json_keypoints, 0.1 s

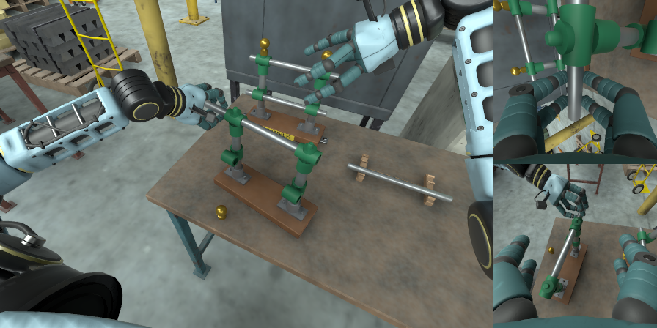R 550 86 400, -8 80 -60, 99 10 0, 110, tips 19 -63 131, 19 63 131, -19 62 131, -19 -62 131. L 550 300 261, 80 -20 -57, -55 14 -82, 13, tips 18 15 130, 19 -14 130, -19 -15 130, -19 14 130. Base. Camera 126 33 609, 61 26 -75, 40 -92 0
{"right": {"points": [560.4, -9.5, 471.4, 485.8, 79.4, 399.6, 614.8, 93.0, 399.7], "thumb": [18.6, -63.4, 130.8], "index": [18.6, 62.5, 131.5], "middle": [-18.6, 62.5, 131.1], "ring": [-18.6, -62.5, 131.2]}, "left": {"points": [454.4, 324.3, 329.1, 540.7, 302.3, 247.1, 559.0, 297.8, 274.2], "thumb": [18.3, 14.9, 130.1], "index": [18.6, -14.3, 129.9], "middle": [-18.6, -14.6, 130.0], "ring": [-18.6, 14.5, 130.0]}, "base": [0.0, 0.0, 0.000]}

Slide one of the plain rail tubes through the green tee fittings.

{"right": {"points": [560.3, -9.5, 471.5, 485.5, 79.3, 399.7, 614.9, 93.0, 399.7], "thumb": [18.6, -63.4, 130.6], "index": [18.6, 62.9, 131.3], "middle": [-18.6, 62.9, 131.0], "ring": [-18.6, -62.9, 131.1]}, "left": {"points": [454.1, 324.4, 328.7, 539.8, 302.3, 245.7, 559.4, 297.6, 274.7], "thumb": [18.2, 16.9, 130.1], "index": [18.6, -17.3, 129.9], "middle": [-18.6, -16.6, 130.1], "ring": [-18.6, 16.5, 130.0]}, "base": [0.0, -0.1, 0.000]}
